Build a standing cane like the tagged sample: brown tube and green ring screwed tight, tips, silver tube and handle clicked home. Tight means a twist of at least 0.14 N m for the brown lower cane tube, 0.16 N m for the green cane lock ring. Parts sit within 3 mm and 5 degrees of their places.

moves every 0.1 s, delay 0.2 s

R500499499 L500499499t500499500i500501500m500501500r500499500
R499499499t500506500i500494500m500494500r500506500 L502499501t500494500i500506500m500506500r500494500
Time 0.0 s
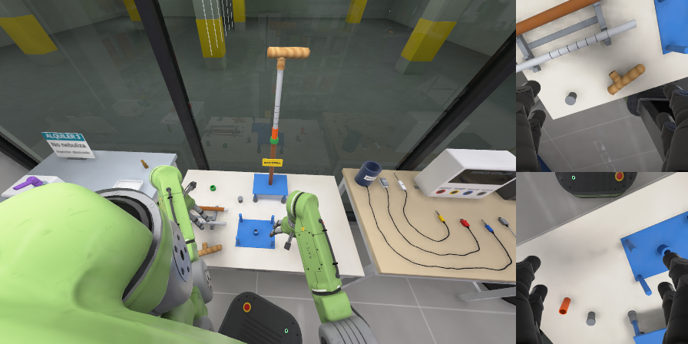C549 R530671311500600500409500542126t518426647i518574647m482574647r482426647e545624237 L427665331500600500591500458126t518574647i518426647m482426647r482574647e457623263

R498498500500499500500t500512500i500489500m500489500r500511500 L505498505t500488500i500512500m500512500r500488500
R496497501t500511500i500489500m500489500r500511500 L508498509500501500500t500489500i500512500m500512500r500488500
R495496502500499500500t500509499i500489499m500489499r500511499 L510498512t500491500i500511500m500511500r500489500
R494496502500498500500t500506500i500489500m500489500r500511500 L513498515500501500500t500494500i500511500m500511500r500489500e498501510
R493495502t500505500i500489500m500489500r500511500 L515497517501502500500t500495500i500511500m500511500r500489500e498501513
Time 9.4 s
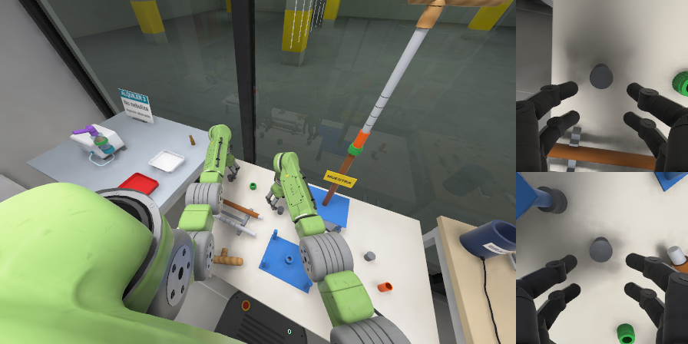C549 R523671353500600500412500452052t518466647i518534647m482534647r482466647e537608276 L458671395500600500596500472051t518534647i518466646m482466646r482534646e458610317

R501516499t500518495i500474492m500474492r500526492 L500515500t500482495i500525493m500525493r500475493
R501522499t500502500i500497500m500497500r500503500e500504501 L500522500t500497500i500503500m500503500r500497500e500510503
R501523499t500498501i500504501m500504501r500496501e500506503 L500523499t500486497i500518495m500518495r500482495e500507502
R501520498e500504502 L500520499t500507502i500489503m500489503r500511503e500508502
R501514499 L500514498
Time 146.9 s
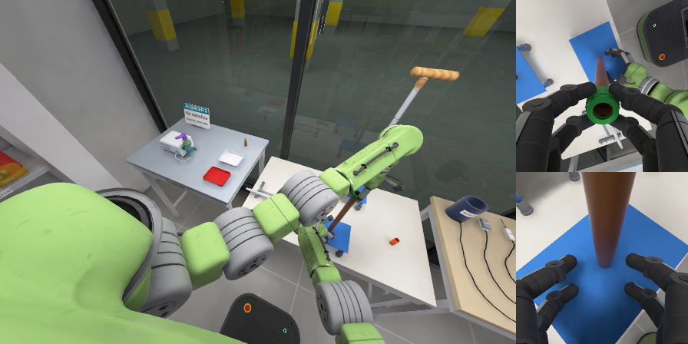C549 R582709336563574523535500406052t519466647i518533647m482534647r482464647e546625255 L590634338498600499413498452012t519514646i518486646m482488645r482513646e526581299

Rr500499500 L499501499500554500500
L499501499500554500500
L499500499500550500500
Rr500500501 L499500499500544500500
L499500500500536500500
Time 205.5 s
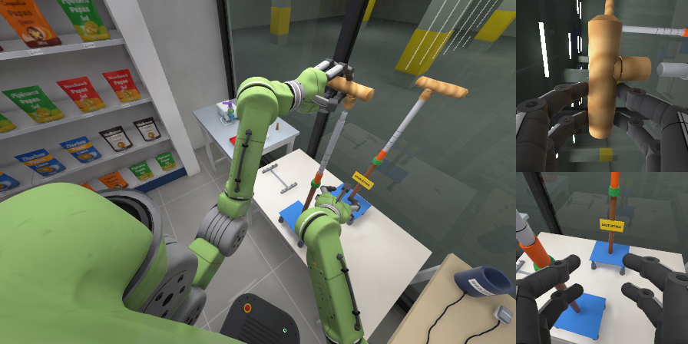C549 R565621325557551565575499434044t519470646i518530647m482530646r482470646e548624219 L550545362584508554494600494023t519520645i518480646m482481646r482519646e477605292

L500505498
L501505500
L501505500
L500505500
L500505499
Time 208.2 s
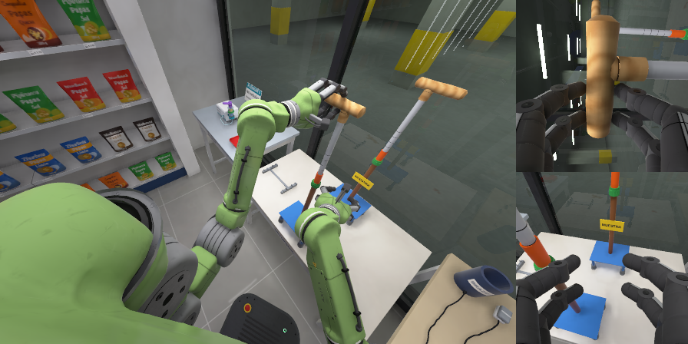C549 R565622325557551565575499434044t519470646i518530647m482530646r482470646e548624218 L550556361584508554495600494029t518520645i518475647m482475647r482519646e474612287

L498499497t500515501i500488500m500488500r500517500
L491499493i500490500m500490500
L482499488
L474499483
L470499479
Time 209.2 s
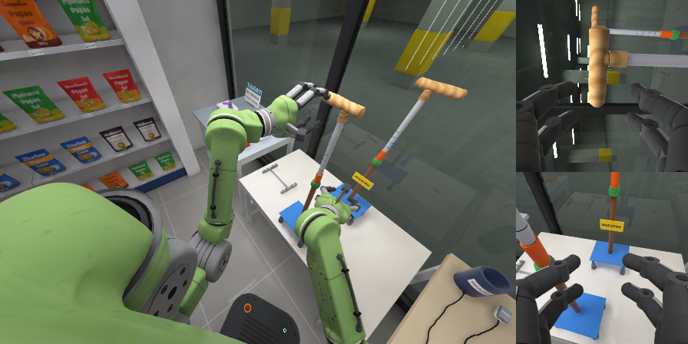C549 R565622325557551565575499434044t519470646i518530647m482530646r482470646e548624218 L532555350584507554495600494055t518535646i518464647m482464647r482536646e465616277

hold
hold
hold
hold
hold
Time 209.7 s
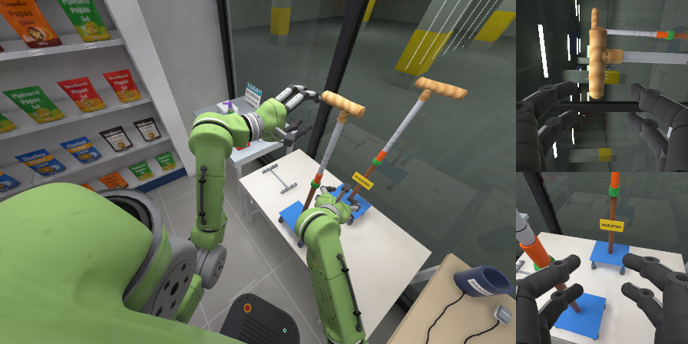C549 R565622325557551565575499434044t519470646i518530647m482530646r482470646e548624218 L529556348584508554495600494055t518535646i518464647m482464647r482536646e464616275

hold
hold
hold
hold
hold
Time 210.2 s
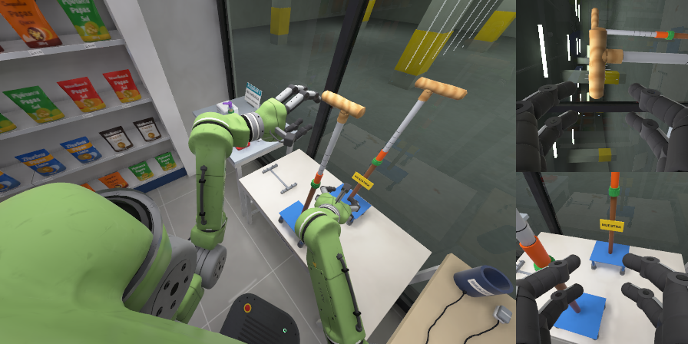C549 R565622325557551565575499434044t519470646i518530647m482530646r482470646e548624218 L529556348584508554495600494055t518535646i518464647m482464647r482536646e464616276

hold
hold
hold
hold
hold
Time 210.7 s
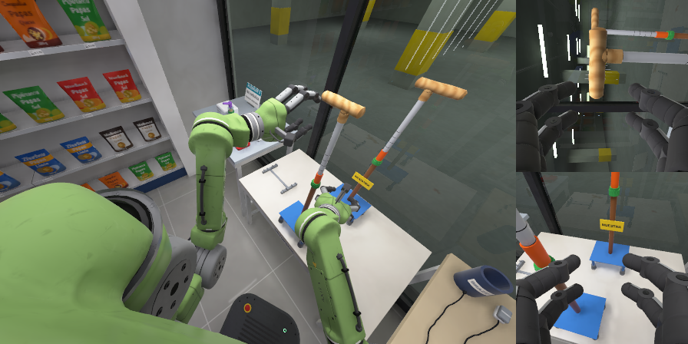C549 R565622325557551565575499434044t519470646i518530647m482530646r482470646e548624218 L529556348584508554495600494055t518535646i518464647m482464647r482536646e464616275

done
